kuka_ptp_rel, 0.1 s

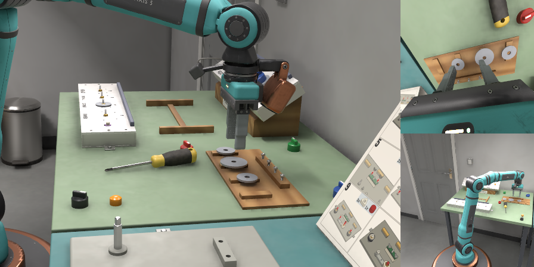R joints 14 10 90 0 80 -32, 737 -167 89, 0 0 -100, -32 95 0, 54. Base. Camera 774 -1249 448, -10 95 -31, 99 11 4

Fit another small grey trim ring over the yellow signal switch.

PTP_REL {A1 0.25, A2 0.67, A3 -0.05, A4 0.00, A5 -0.63, A6 -0.25}
